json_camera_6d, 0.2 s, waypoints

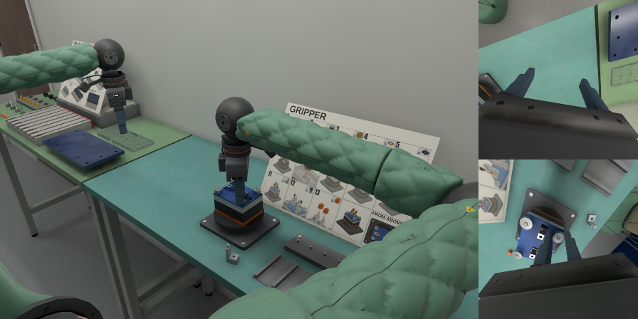R 3 90 943, 5 89 46, -7 46 -88, 24. L -356 -108 1169, 5 89 46, -29 -43 86, 88. Camera 1487, -5 -89 -46
{"right": {"position": [0.003, 0.090, 0.943], "rotation": [0.996, -0.016, -0.088, -0.071, 0.462, -0.884], "gripper": 0.024}, "left": {"position": [-0.356, -0.108, 1.169], "rotation": [-0.956, 0.179, -0.234, -0.290, -0.426, 0.857], "gripper": 0.088}}

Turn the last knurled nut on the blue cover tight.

{"right": {"position": [0.003, 0.087, 0.941], "rotation": [0.918, -0.224, 0.327, 0.393, 0.408, -0.824], "gripper": 0.024}, "left": {"position": [-0.356, -0.108, 1.169], "rotation": [-0.956, 0.178, -0.234, -0.289, -0.426, 0.857], "gripper": 0.088}}
